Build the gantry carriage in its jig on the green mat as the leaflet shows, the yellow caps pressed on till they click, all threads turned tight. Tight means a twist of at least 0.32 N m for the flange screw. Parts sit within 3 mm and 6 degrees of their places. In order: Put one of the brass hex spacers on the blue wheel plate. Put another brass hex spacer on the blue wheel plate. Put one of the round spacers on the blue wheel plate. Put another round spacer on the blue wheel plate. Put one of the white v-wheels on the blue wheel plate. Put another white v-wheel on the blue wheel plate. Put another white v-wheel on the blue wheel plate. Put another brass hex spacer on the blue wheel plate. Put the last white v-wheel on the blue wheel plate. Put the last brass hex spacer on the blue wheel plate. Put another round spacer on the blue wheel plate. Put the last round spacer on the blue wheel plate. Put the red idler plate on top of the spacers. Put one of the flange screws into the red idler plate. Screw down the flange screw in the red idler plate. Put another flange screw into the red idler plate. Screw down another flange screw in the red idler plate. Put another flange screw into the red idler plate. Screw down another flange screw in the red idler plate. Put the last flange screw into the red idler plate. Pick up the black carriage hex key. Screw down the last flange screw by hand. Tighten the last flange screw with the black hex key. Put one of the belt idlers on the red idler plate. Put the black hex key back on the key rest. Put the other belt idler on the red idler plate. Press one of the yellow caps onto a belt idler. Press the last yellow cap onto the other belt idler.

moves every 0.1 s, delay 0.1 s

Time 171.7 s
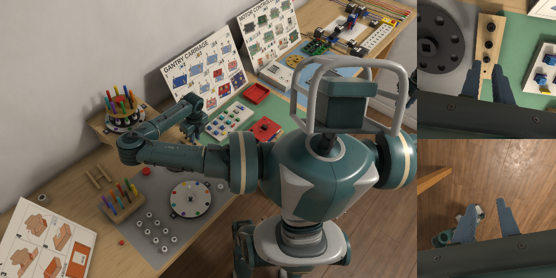C551 R703745492500600500596500473031e706687416 L486761458500600500568500573018e443694398

L500502500500459500500
L500502500501454500500
L500502500501452500500
L500502500501451499500
L500503500500451499500e499497501
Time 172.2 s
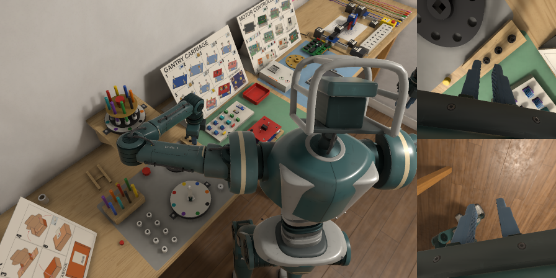C551 R703745492500600500596500473031e706687416 L486762458500600500493500600018e443695398

L500503500500452499500
L500502500501452500500
L499502499500452500500
L500502500500452500500
L500503500500452500500
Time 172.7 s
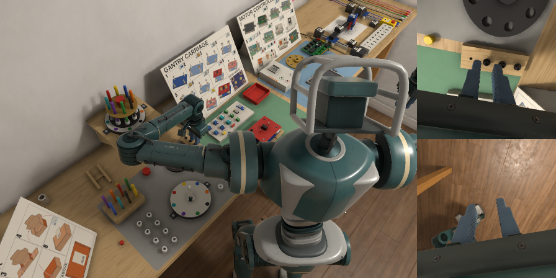C551 R703745492500600500596500473031e706687416 L486763458500600500416500554018e443695398

L500503500501452499500
L500504500501454499500
L500507500500466500500
L500509500500480500500
L500506500500491500500
